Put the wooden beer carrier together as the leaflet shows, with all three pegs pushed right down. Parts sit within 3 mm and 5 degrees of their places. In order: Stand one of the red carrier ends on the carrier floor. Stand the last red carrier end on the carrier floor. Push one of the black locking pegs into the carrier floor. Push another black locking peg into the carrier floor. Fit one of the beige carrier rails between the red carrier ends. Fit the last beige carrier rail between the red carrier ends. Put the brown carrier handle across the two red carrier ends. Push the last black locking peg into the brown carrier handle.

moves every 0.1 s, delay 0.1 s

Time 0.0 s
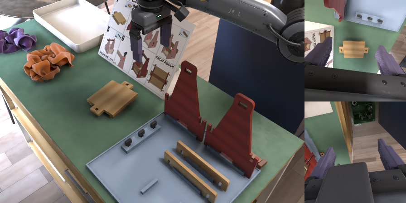C544 R572613495500600500570500571094e658575487 L500614419500600500430500429094e582581391

hold
B499502497
B497508489
B494517478
B491526466
B488533456
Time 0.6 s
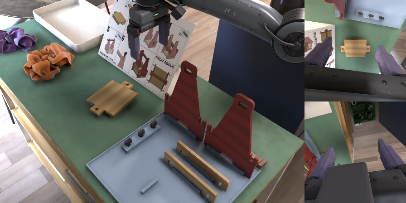C544 R573613494500600500574500568094e659575484 L498614423500600500427500432094e579581390

B486539448
B485545440
B484550433
B482554429
B481557426
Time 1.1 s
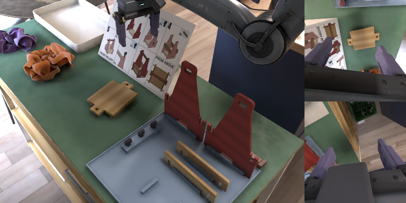C544 R579613490500600500587500550094e660575463 L489614438500600500413500450094e562581388

B481558423
B482559422
B482557424
B483554428
B484551433
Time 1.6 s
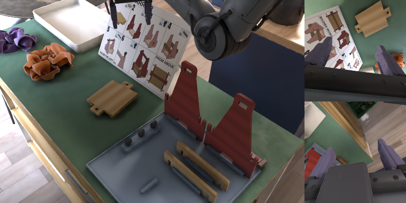C544 R584613483500600500597500522094e654575434 L483614459500600500403500478094e539581390

B485546439
B486540447
B488533456
B491526465
B494517476
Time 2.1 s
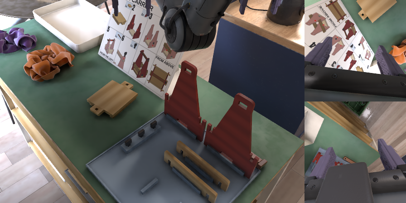C544 R587613478500600500600500502094e644575414 L482614475500600500400500498094e522581396

B498506487
hold
hold
hold
hold
